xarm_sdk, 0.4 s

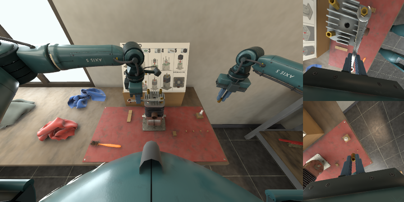R 480 -358 231, 0 0 -100, -35 -94 0, 12. L 445 60 257, 5 2 -100, -100 -6 -5, 12. Base. Head 0 46. Camera 110 -1 592, 70 0 -72, 0 -100 0
right.set_servo_cartesian([479.9, -357.9, 230.5, 179.8, 0.1, -20.2])
right.set_gripper_position(92)
left.set_servo_cartesian([444.8, 59.8, 257.0, -177.2, 0.8, -86.8])
left.set_gripper_position(91)
base.move(0.0, 0.0, 0.0)
head.move(-0.1, 45.9)

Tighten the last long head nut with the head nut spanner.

right.set_servo_cartesian([475.0, -275.1, 250.7, 179.8, 0.0, -10.5])
right.set_gripper_position(0)
left.set_servo_cartesian([432.7, 95.8, 276.4, -177.7, 0.9, -86.6])
left.set_gripper_position(0)
base.move(0.2, 0.0, 0.0)
